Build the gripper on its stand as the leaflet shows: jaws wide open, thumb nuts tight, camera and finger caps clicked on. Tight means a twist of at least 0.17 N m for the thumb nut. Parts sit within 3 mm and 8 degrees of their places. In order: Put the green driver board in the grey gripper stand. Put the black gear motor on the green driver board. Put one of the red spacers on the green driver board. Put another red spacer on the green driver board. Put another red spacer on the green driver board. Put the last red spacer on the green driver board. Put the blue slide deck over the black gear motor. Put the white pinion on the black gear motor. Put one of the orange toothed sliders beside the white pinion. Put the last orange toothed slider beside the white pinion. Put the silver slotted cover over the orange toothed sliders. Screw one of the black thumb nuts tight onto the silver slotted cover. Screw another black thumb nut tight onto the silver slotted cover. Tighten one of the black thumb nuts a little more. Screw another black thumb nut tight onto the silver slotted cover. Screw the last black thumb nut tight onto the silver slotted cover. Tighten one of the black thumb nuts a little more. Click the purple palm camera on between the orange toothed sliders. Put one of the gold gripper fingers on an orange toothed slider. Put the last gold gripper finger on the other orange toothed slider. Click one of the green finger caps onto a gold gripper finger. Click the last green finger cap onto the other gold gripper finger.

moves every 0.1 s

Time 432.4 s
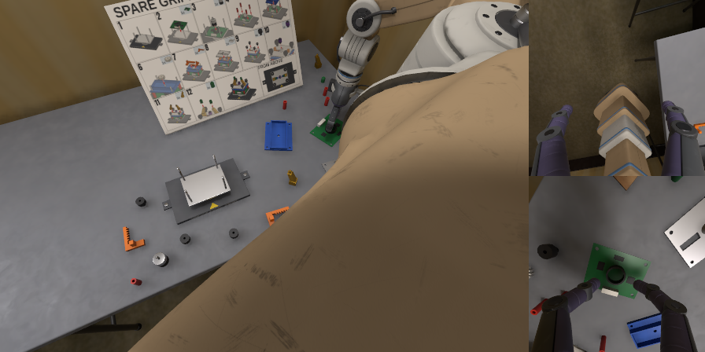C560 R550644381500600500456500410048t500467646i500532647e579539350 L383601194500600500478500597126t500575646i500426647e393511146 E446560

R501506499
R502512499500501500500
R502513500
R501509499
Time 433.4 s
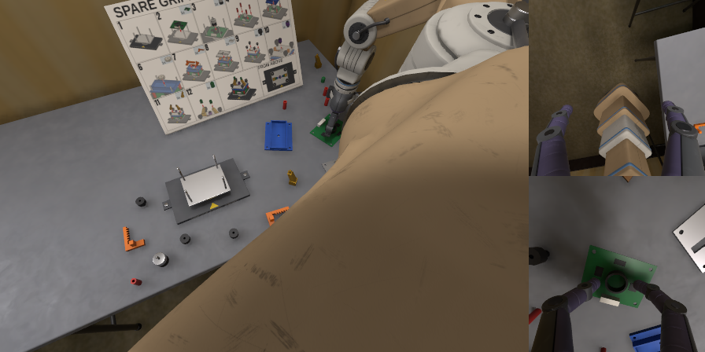C560 R551649381500600500456500410048t500467646i500532647e576540352 L383601194500600500478500597126t500575646i500426647e393511146 E446560

R500500499
hold
R501500499
R501501499
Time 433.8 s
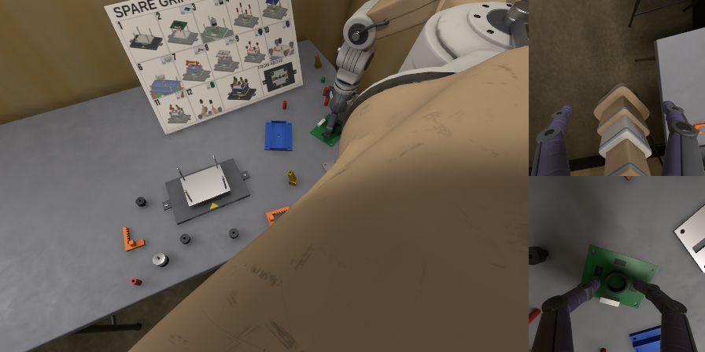C560 R550650381500600500456500410048t500467646i500532647e576540352 L383601194500600500478500597126t500575646i500426647e393511146 E446560

R500501499
R500501499
hold
R500498499
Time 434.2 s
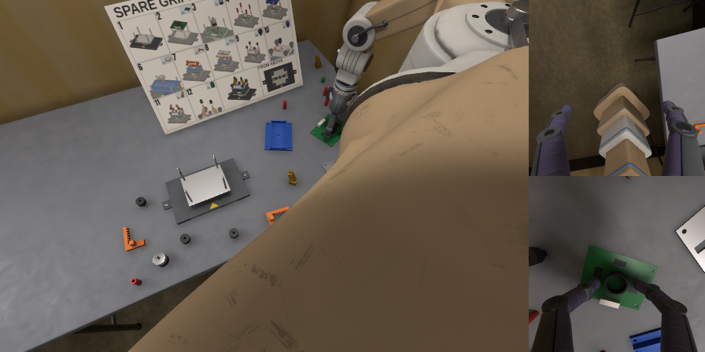C560 R550651381500600500456500410048t500467646i500532646e575540353 L383601194500600500478500597126t500575646i500426647e393511146 E446560

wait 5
R501499499
hold
R501500499
R500498499
hold
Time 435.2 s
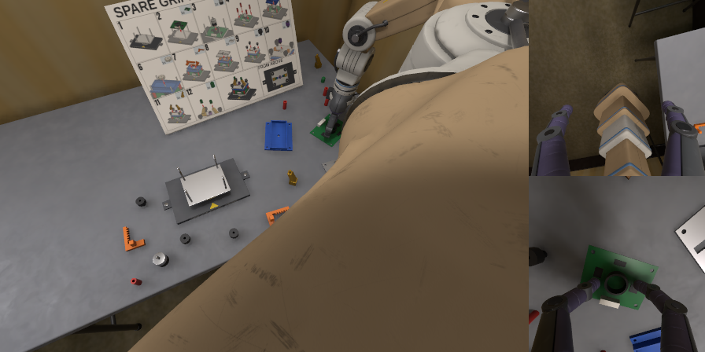C560 R550650381500600500456500410049t500467646i500532647e575540353 L383601194500600500478500597126t500575646i500426647e393511146 E446560

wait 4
R501499499
hold
R501500499
R500498499
hold
hold
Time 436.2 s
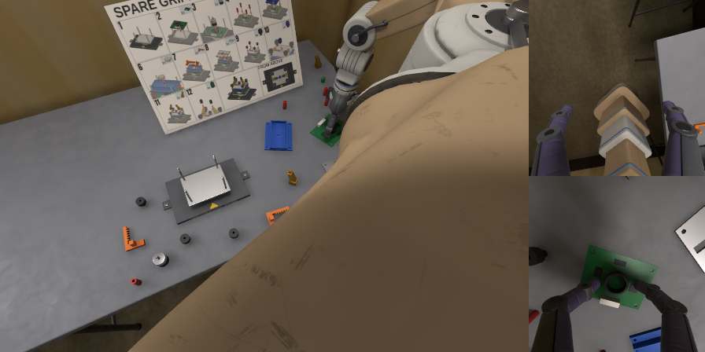C560 R550651381500600500456500410049t500467646i500532647e575540353 L383601194500600500478500597126t500575646i500426647e393511146 E446560

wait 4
Rt500505500i500495500
hold
Rt500505500i500495500
Rt500505500i500495500
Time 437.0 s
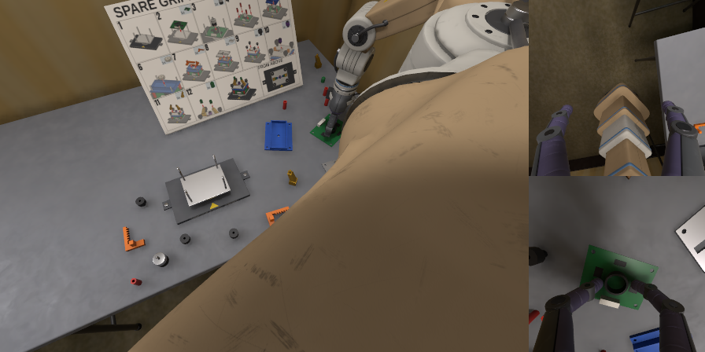C560 R550651381500600500456500410040t500472646i500528647e575540353 L383601194500600500478500597126t500575646i500426647e393511146 E446560

Rt500505500i500495500
Rt500505500i500495500
Rt500505500i500495500
Rt500505498i500492498
